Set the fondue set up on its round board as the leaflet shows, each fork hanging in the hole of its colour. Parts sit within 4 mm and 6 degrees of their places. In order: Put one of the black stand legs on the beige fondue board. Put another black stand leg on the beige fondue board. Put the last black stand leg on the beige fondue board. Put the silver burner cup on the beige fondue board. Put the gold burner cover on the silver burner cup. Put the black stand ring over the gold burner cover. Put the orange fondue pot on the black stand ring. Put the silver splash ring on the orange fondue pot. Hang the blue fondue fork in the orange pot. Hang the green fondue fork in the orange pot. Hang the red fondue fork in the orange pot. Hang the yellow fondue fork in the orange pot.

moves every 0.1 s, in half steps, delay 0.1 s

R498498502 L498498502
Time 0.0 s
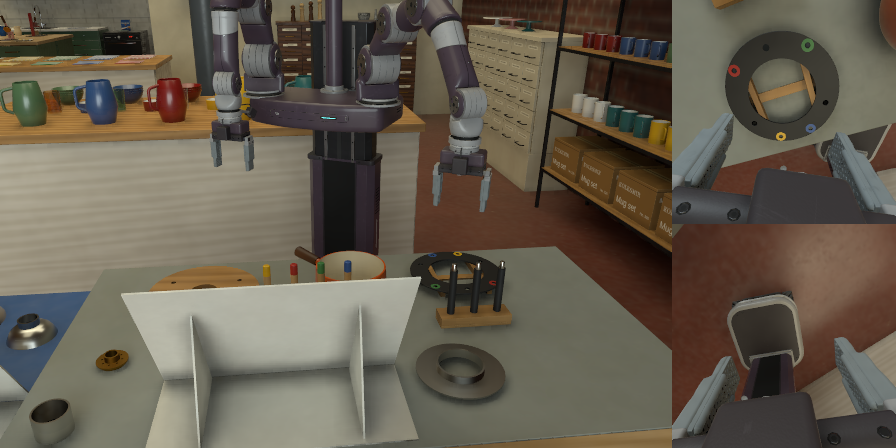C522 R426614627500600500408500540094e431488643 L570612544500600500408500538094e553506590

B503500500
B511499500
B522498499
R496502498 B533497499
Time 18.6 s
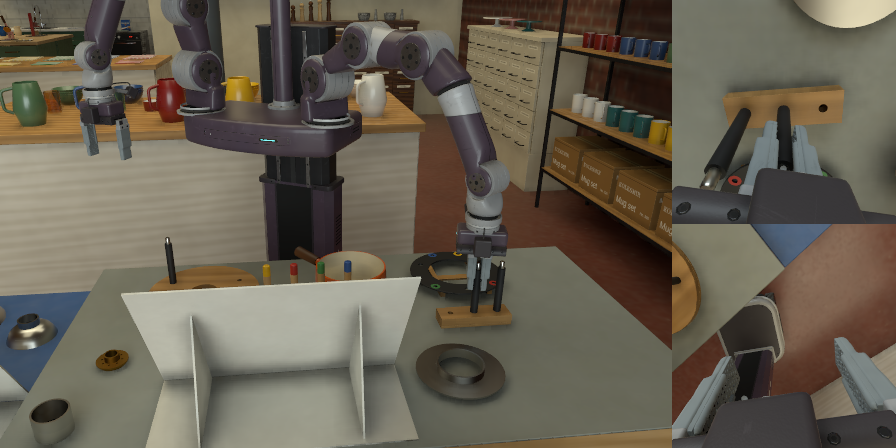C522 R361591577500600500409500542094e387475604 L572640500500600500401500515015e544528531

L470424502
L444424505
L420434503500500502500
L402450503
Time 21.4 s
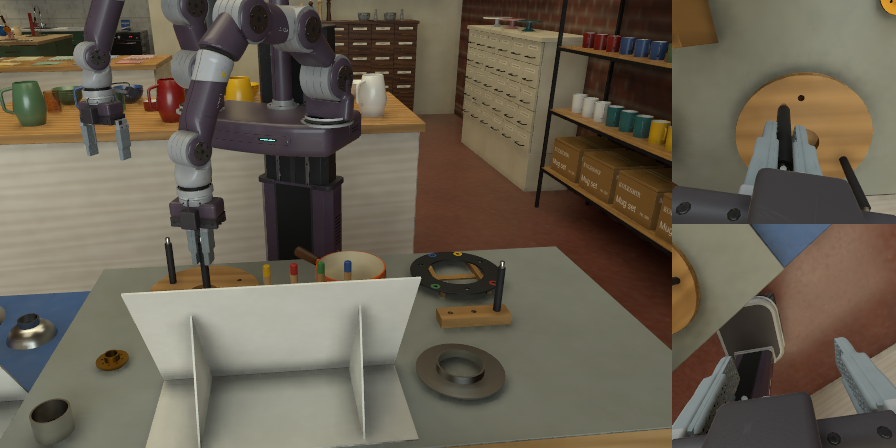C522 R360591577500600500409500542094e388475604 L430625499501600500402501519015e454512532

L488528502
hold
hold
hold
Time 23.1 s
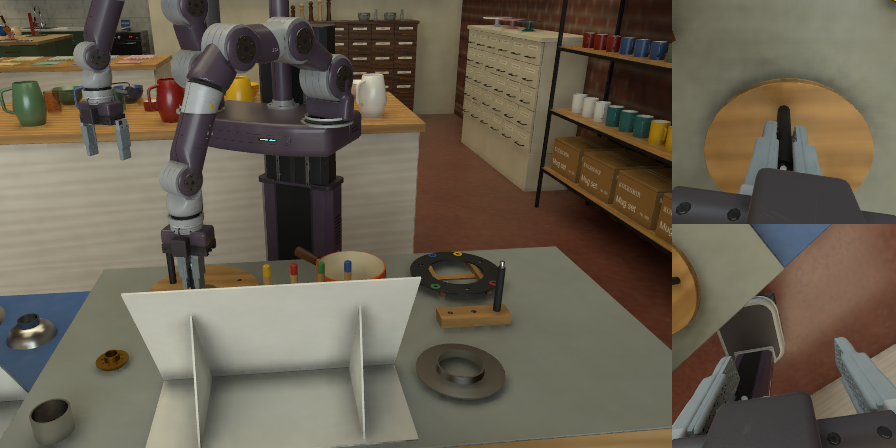C522 R361591577500600500409500542094e388475604 L426640501500600500402500519015e449524530

hold
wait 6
L502498500
hold
hold
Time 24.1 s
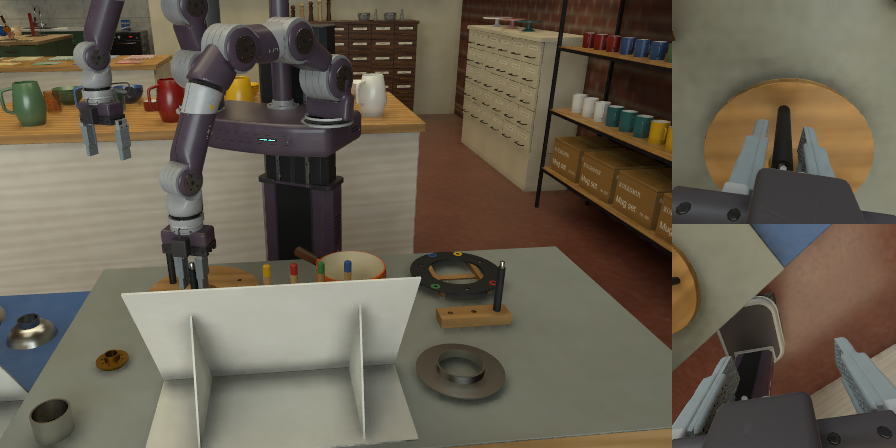C522 R360591577500600500409500542094e388475604 L426640501500600500402500519031e449524530

hold
L502470502
L502440502
L504412500
L514400502
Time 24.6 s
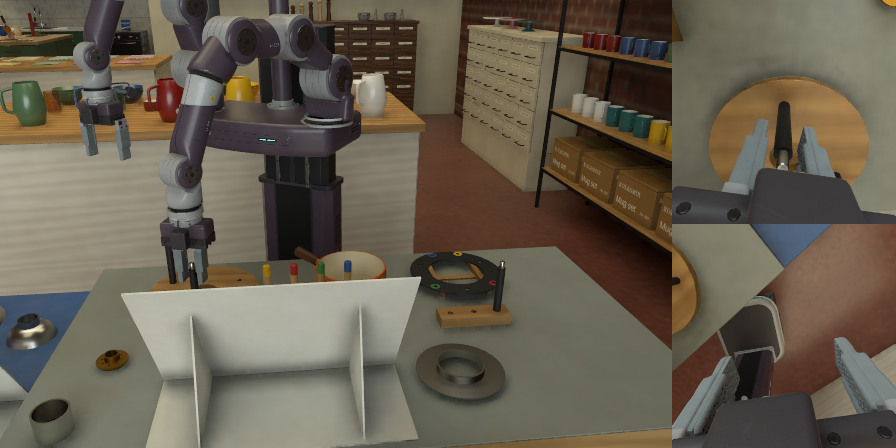C522 R360591577500600500409500542094e388475604 L426634501500600500402500519031e450519532

L548420501
L586452501
L608478499
L614490499502498498507
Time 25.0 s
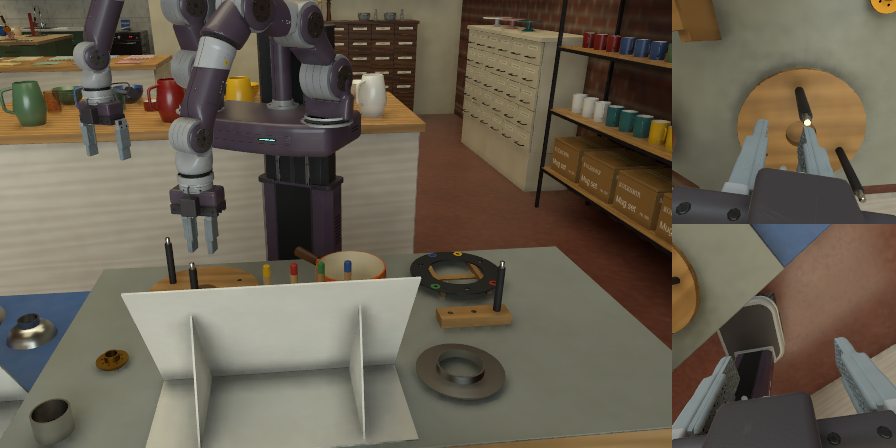C522 R360591577501600500409501542094e388475604 L435618501500600499402500519031e458504535

L616496501
L616498501
L616498503
L616498503
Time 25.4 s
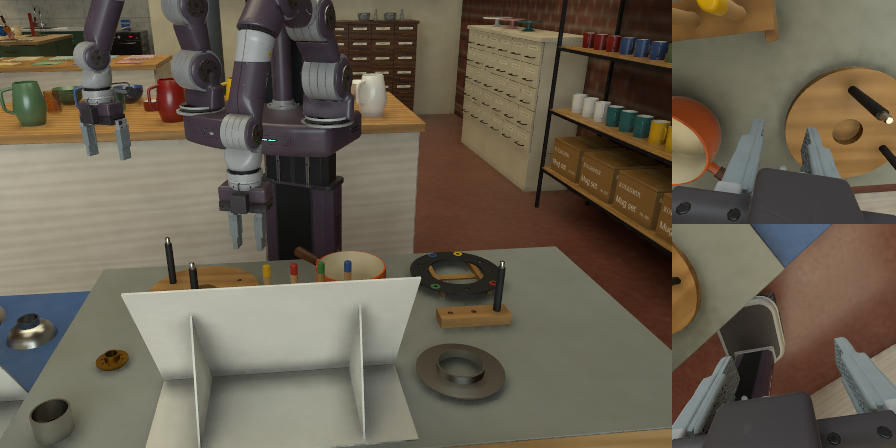C522 R361591577500600500409500542094e388475604 L459617500500600500402500518038e472499532

L616498501
L614498499500498500500
L616498501
L616498503
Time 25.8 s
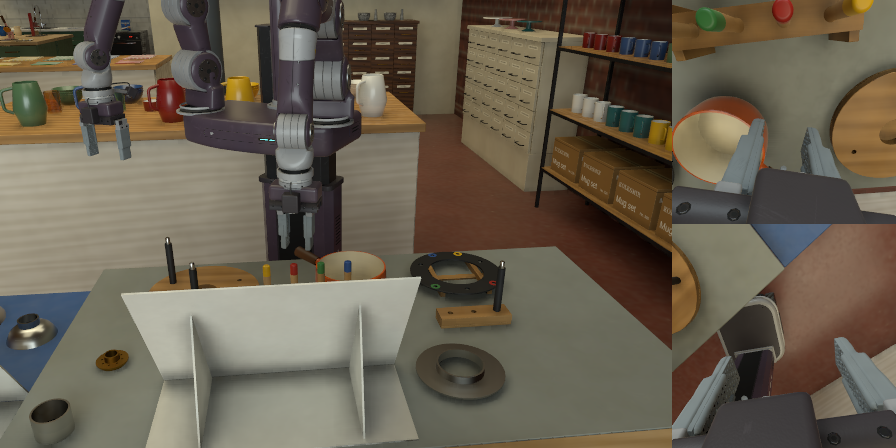C522 R361591577500600500409500542094e388475604 L483617500499600500402499517038e488497531

L616496503
L614496501
L614498501
L616498501500498496500
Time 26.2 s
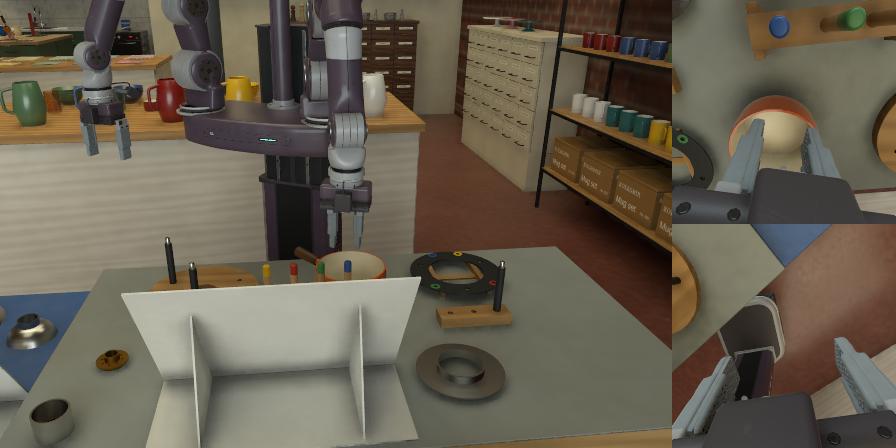C522 R361591577500600500409500542094e388475604 L507617500499600500401499517038e503497531

L616498501
L616496501
L616498501
L616498503
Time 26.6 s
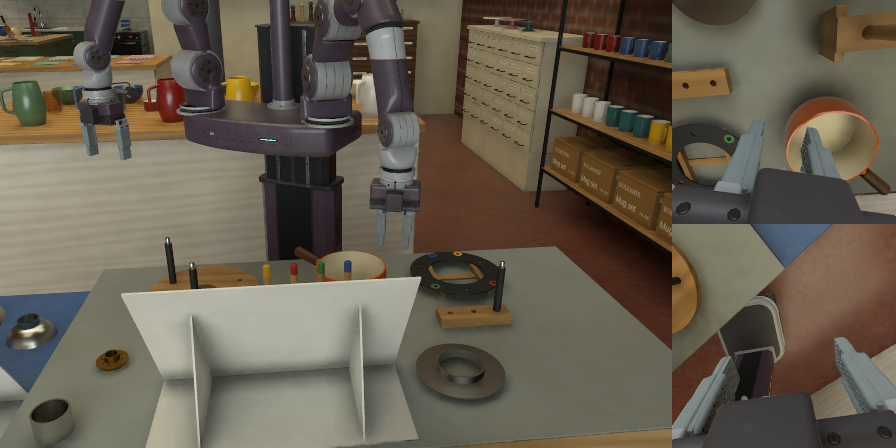C522 R361591577500600500409500542094e387475604 L532617500499600500401499516038e518499533

L614498503500498498500
L614496501
L614496501
L616498501
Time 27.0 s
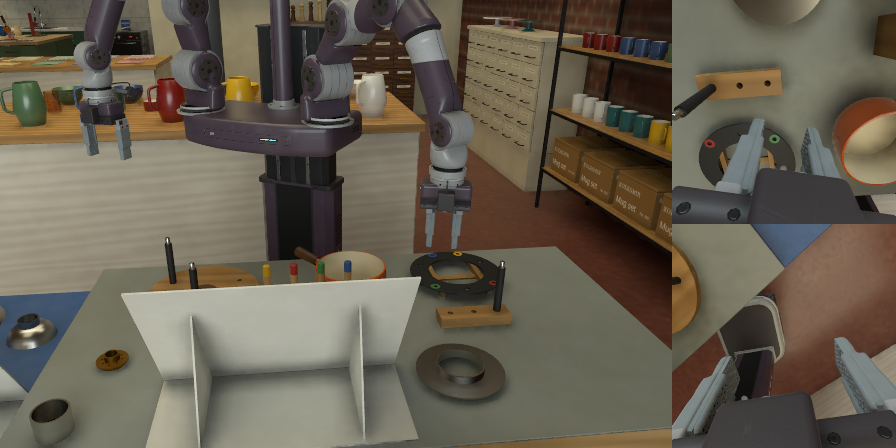C522 R361591577500600500409500542094e387475604 L556616501499600500401499516038e531504535

L616498501
L608502503498498498500
L576520503
L542534502
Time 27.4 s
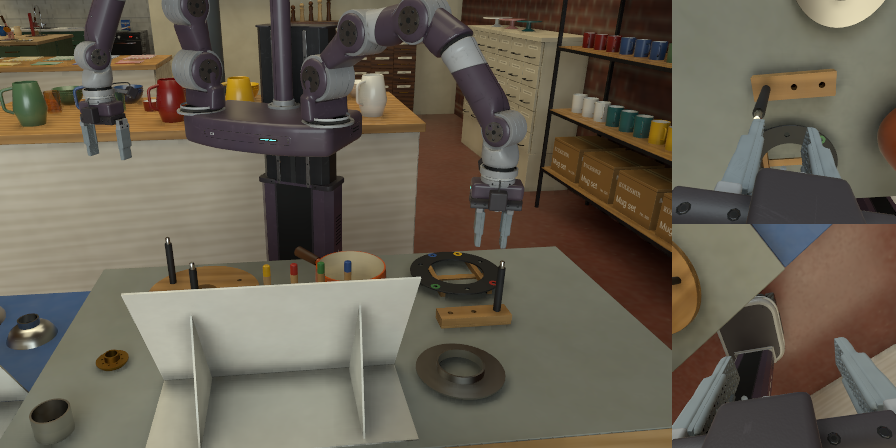C522 R361591577500600500409500542094e387475604 L580617501499600500401499515038e544513537

L516526502
hold
hold
hold
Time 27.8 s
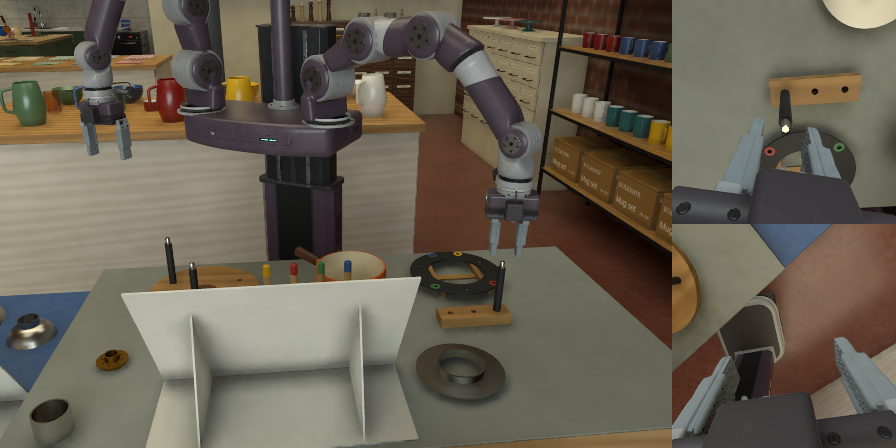C522 R361591577500600500409500542094e387475604 L585622501499600500401500515038e547519537

hold
hold
hold
L496498502
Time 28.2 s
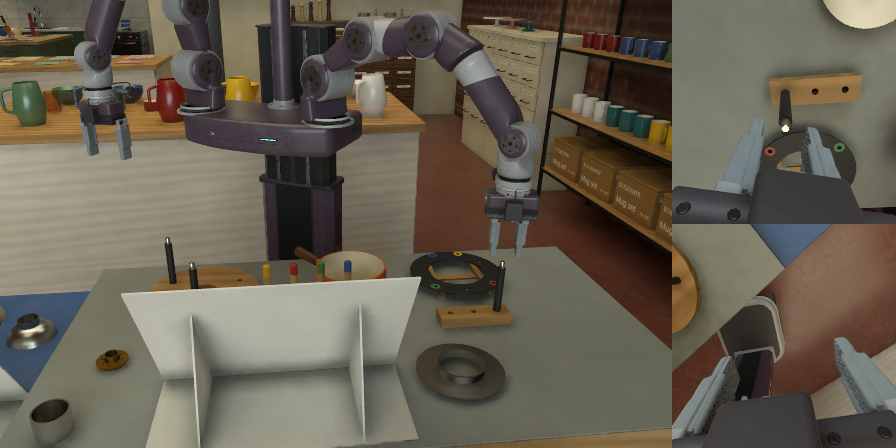C522 R361591577500600500409500542094e388475604 L585622501500600500401500515038e547519537

hold
hold
hold
L500520504
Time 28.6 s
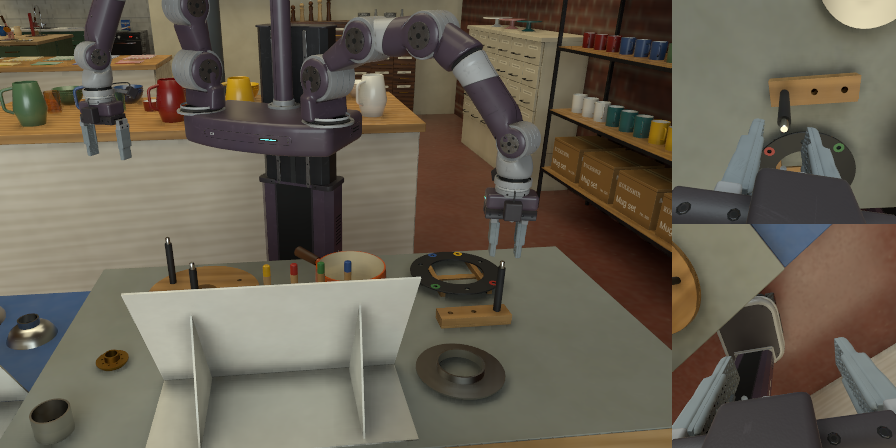C522 R361591577500600500409500542094e387475604 L585622501500600500401500515038e547518537

L498544504
L498558504
L498558502
L498554502
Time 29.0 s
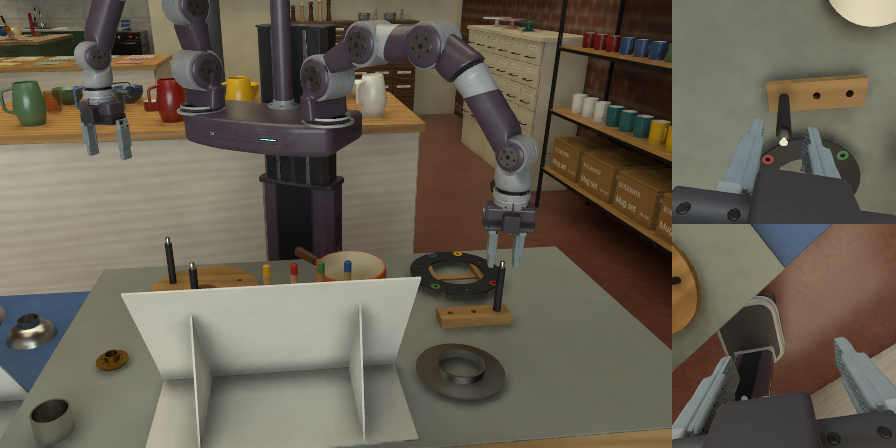C522 R361591577500600500409500542094e388475604 L585630501500600500401500515038e549525535

L498546502
L498526502
L500508502
hold
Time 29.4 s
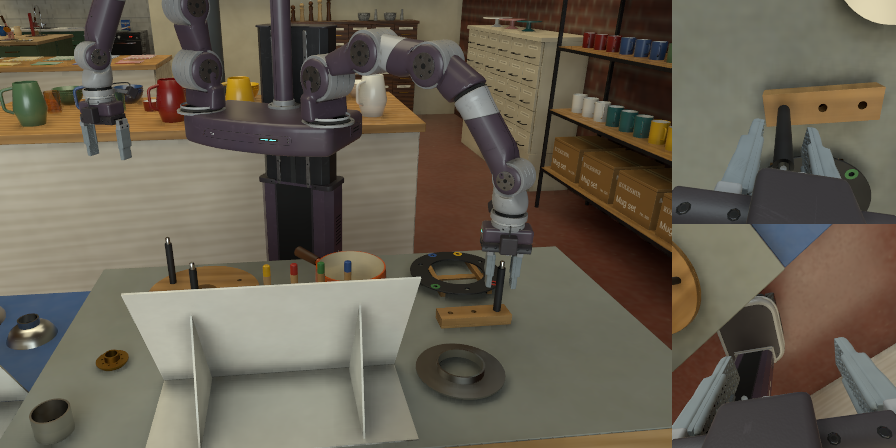C522 R361591577500600500409500542094e387475604 L585640501500600500401500515038e550532534

L498496502500500500462
L498496502
hold
hold
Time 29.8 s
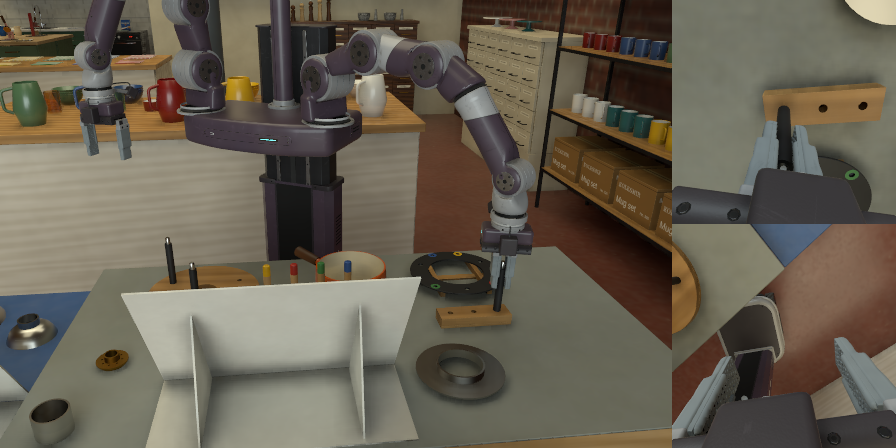C522 R361591577500600500409500542094e387475604 L585640501500600500401500515015e550533534

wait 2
L498470502
L494444502
L470426508
L440426517
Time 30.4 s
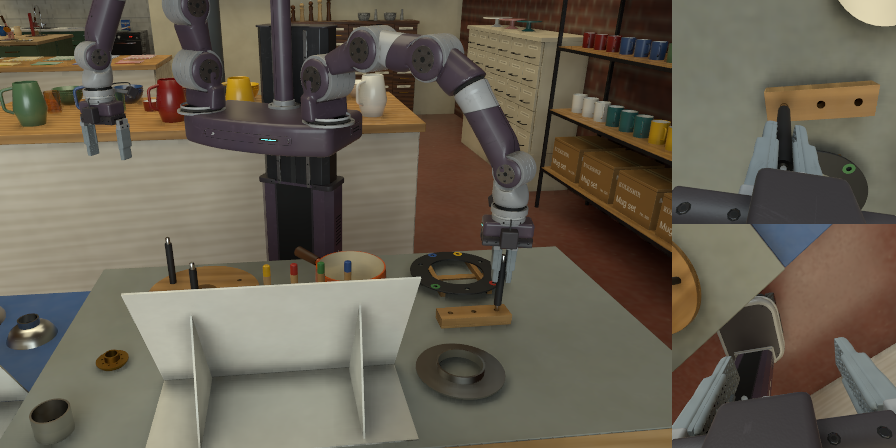C522 R361591576500600500409500542094e388475604 L585634501500600500401500515015e549528535

L416440523
L402458525502502502500
L396468525
L394468525
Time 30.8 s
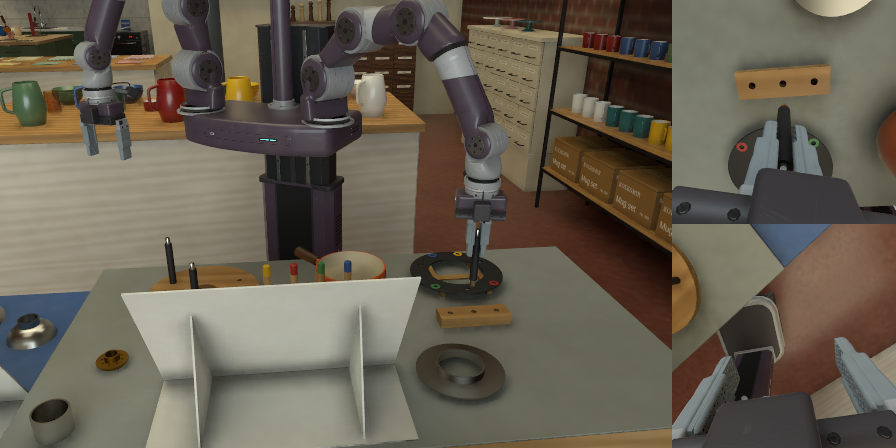C522 R361591577500600500409500542094e387475604 L569622505501600500401501515015e540510537

L394472527
L394476529
L392482529500502502500
L390488527
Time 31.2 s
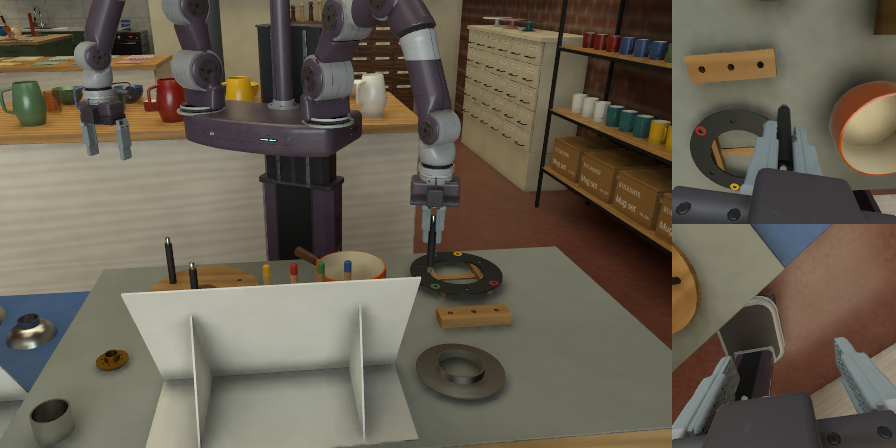C522 R361591577500600500409500542094e388475604 L547617510501600500401501515015e527499538

Re500502500 L390494527e442474495
L392496527
L392496527
L392498529
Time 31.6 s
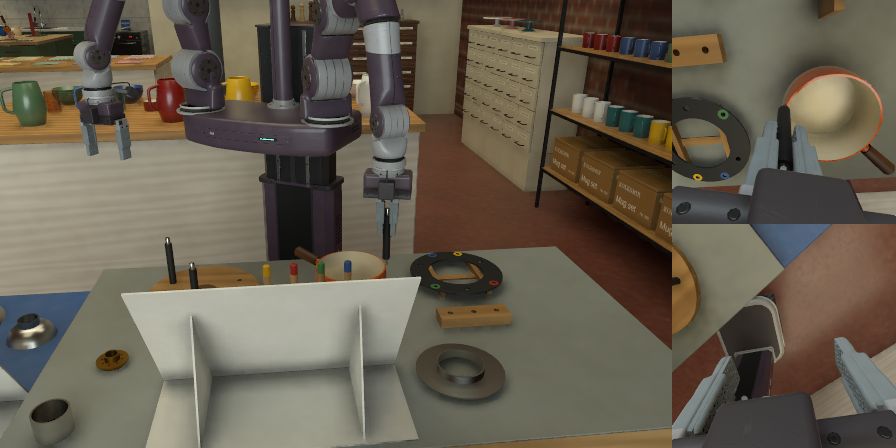C522 R361591577500600500409500542094e388475604 L524616515501600500401501516015e514493538

L392498529500502502500
L392498527
L392498527
L392498527
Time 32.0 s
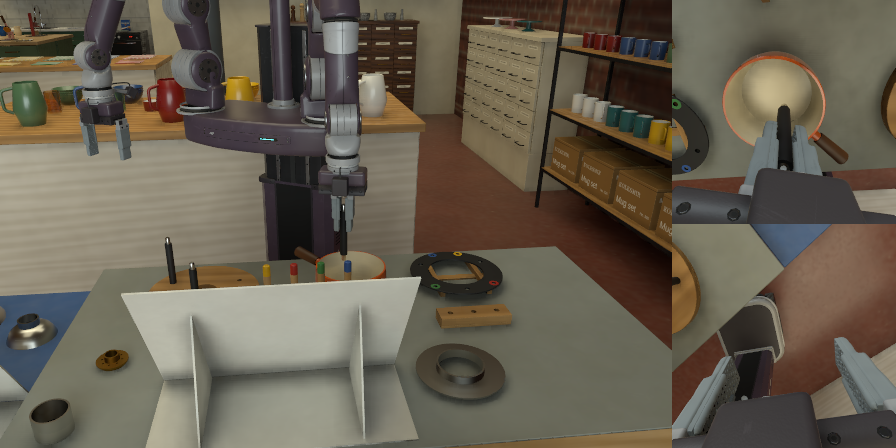C522 R361591577500600500409500542094e388475604 L501616520501600500401501517015e499491538

L392498529
L392498527500502502500
L392500527
L392506527
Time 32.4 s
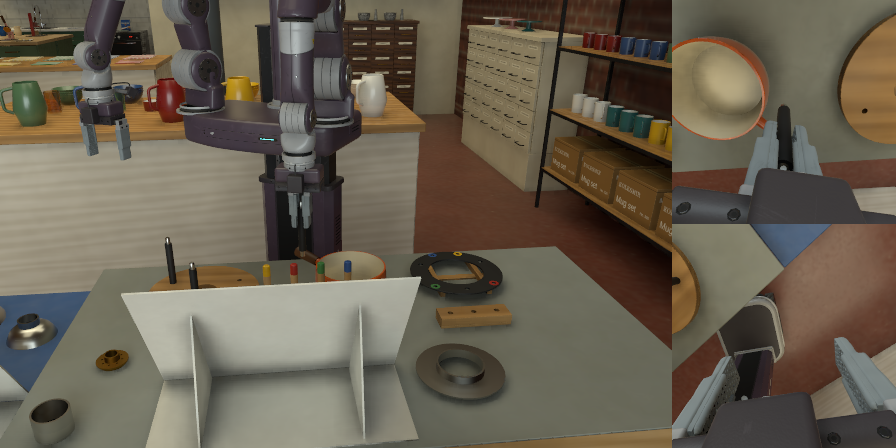C522 R361591577500600500409500542094e388475604 L478616525501600499402501517015e482490541

L392516527
L396528525
L402540525
L410548523500502502500
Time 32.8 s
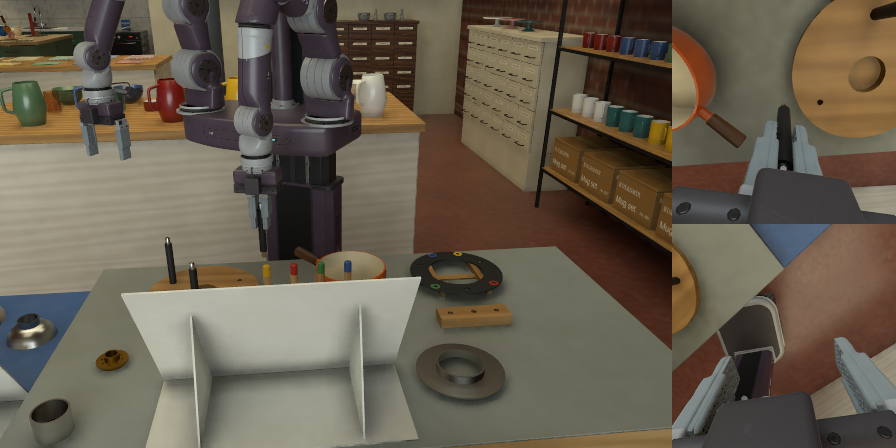C522 R360591577500600500409500542094e388475604 L456619530501600500402501518015e465494544

L438550517
L470548508
L490530504500500502500
hold
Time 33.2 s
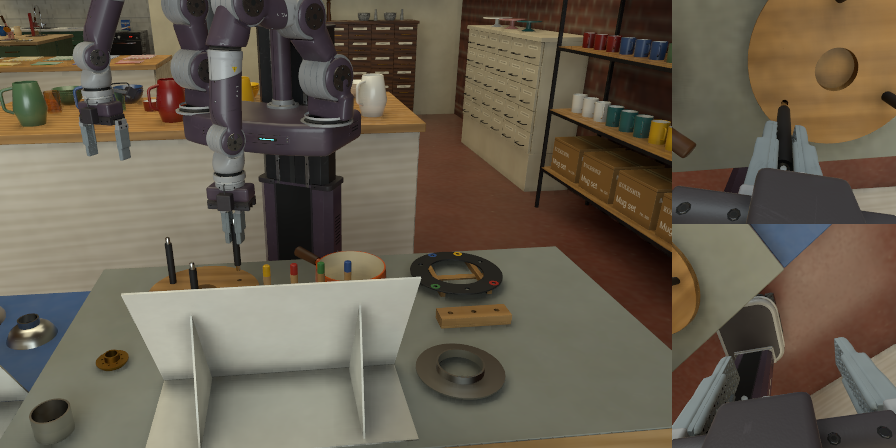C522 R360591577500600500409500542094e388475604 L442630533501600500402501519015e452504544

hold
hold
L504510506
L506522510
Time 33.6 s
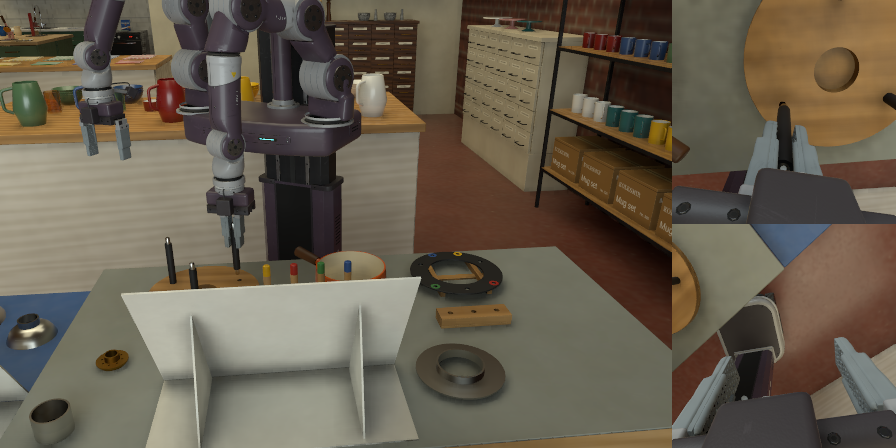C522 R361591577500600500409500542094e388475604 L442631533500600500402500518015e452506544

L504526508
L502524504
Re500502500 L502524504e500526500
L502524502e500526500
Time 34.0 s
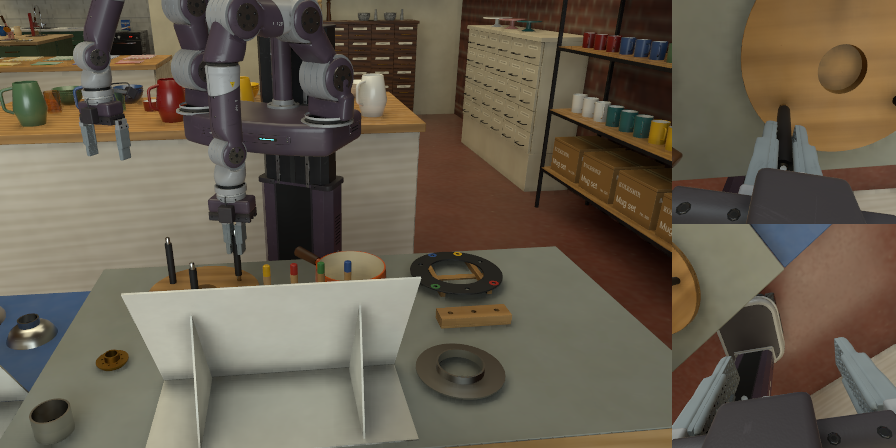C522 R360591577500600500409500542094e388475604 L443637535500600500402500518015e450510542

L502512502e498514498
L502502502e498504498
Le500504498
hold
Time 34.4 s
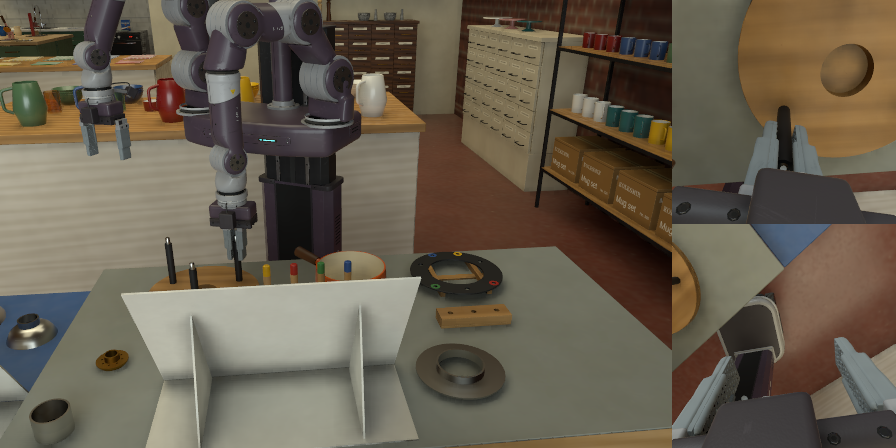C522 R360591577500600500409500542094e388475604 L443640535500600500402500518015e450514542

L502502502500500500516
hold
hold
L502498500
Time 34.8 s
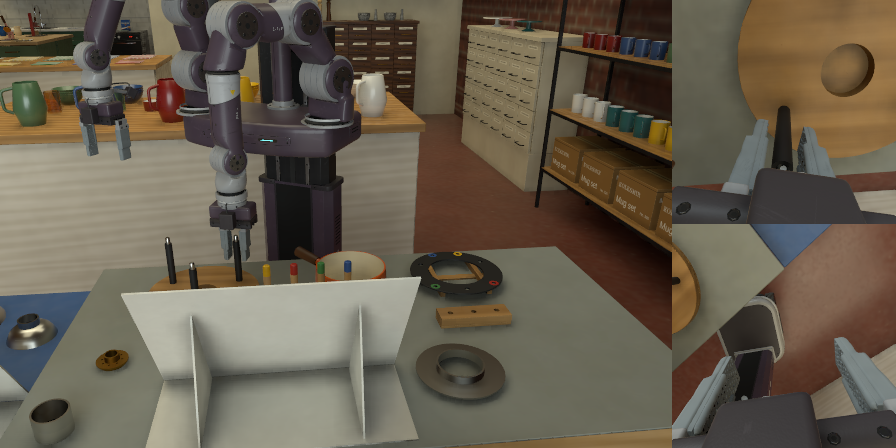C522 R360591577500600500409500542094e388475604 L443640535500600500402500518031e450514542

hold
hold
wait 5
L502478502e510482510
Re496498498 L502454502e524462522
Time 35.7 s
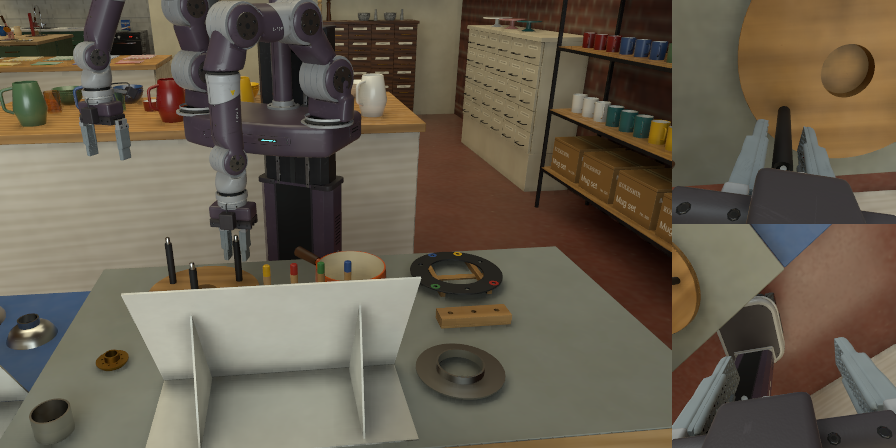C522 R360591577500600500409500542094e388475604 L443640535500600500402500518031e450514542

L502434502
L502424500
L502434500
L502450500
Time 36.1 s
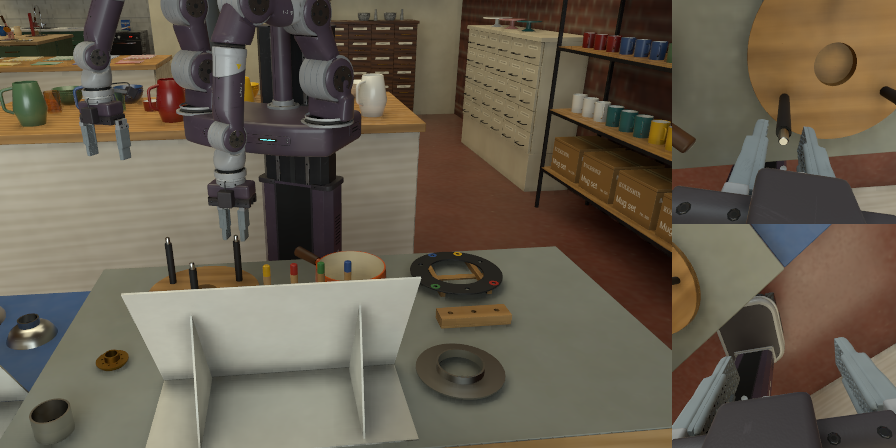C522 R360591577500600500409500542094e388475604 L443626535500600500402500518031e455503548

L502474502
hold
L502498502
L502498500
hold
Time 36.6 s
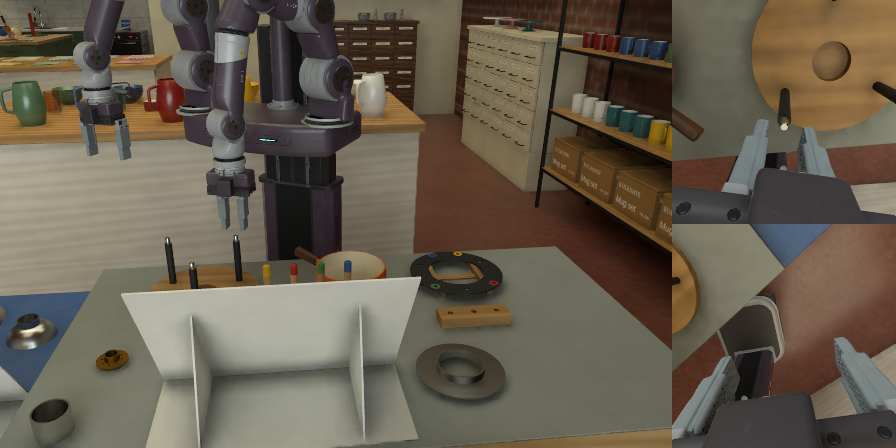C522 R360591577500600500409500542094e388475604 L443621535500600500402500518031e458498550

B501499505
B503498513
B505497522
B507496532
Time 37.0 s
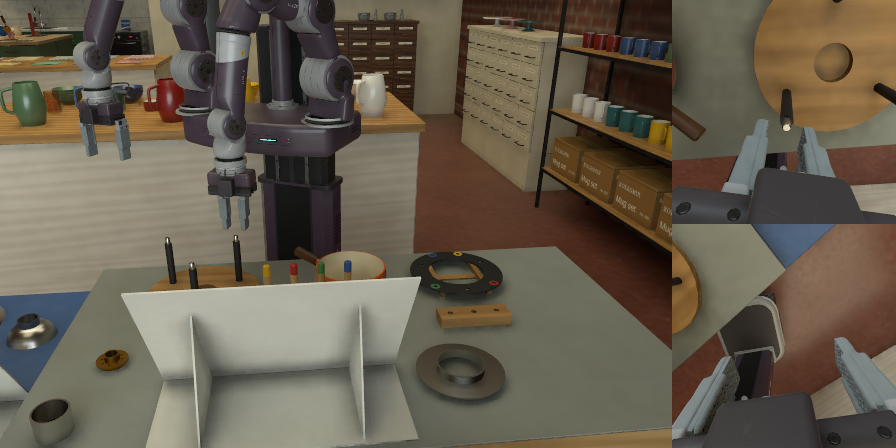C522 R361591575500600500408500540094e387475602 L444621534500600500401500517031e458498550

B509495541
B511494549
B513494556
B514493563
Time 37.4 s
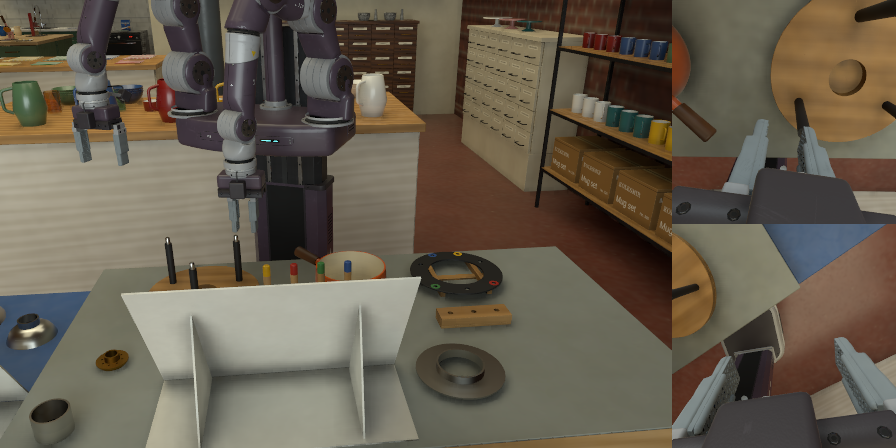C522 R363591561500600500404500529094e386475592 L450621531500600500400500505031e463498548

B515492569
B516491574
B518491578
B518491581
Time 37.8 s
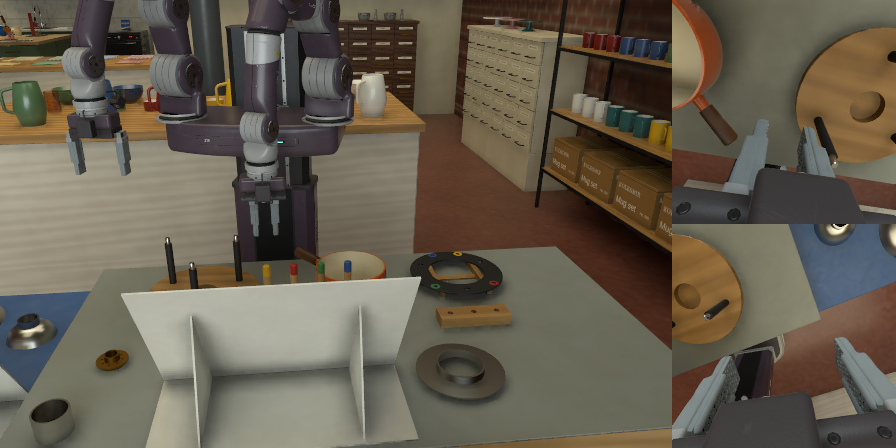C522 R371591539500600500400500509094e388475573 L463621526500600500401500485031e472498546

B519491583
B519491583
B519490583
B518490581
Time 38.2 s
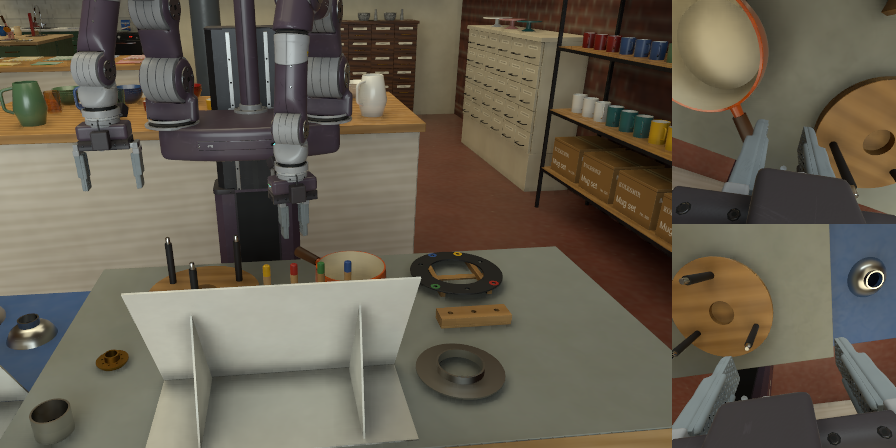C522 R387591514500600500401500485094e395475552 L479621524500600500408500462031e483498546

B517491578
B516492574
B515492569
B514493564
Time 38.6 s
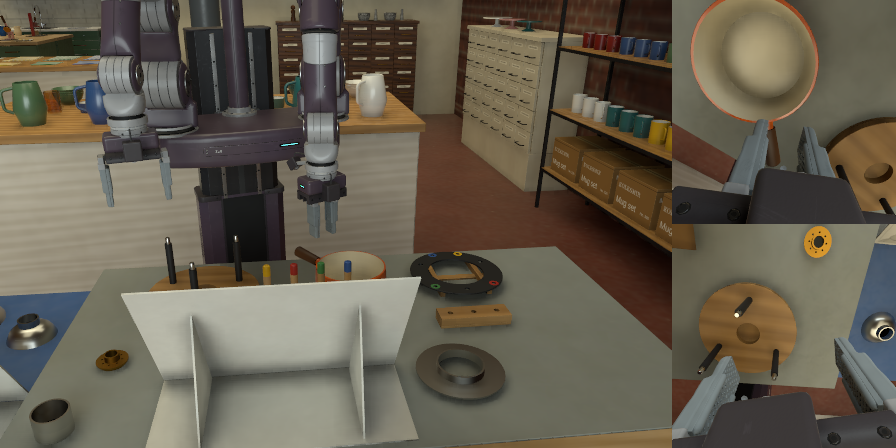C522 R407591495500600500407500462094e406475534 L494621526500600500419500441031e493497548

B513493557
B511494549
B509495541
B507496533
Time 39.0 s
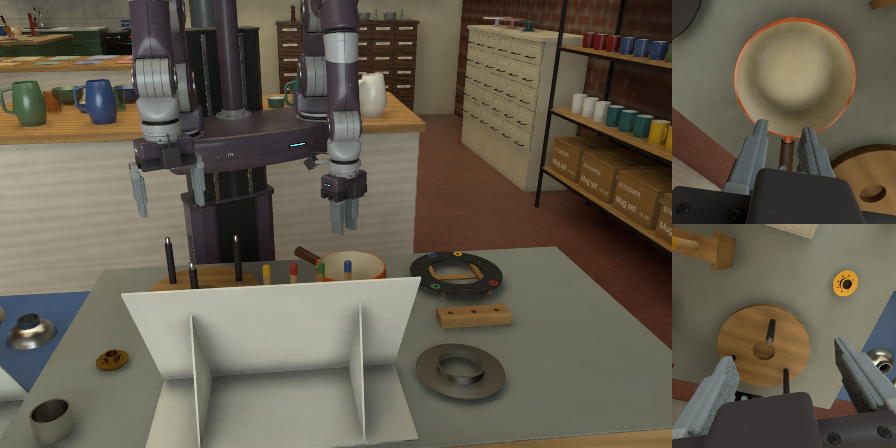C522 R425591484500600500415500447094e417475522 L505621530500600500430500428031e501497551

B505497524
B503498514
hold
hold
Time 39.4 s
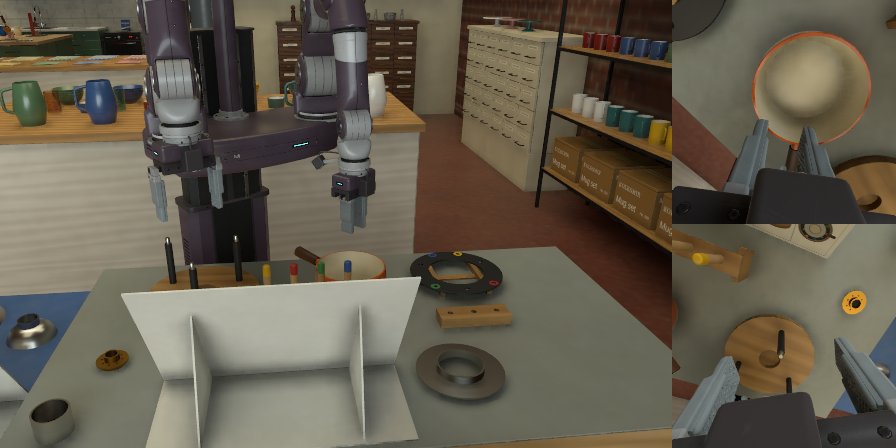C522 R433591481500600500419500441094e422475518 L510621532500600500436500423031e503497553

hold
hold
hold
R486512482500502500490
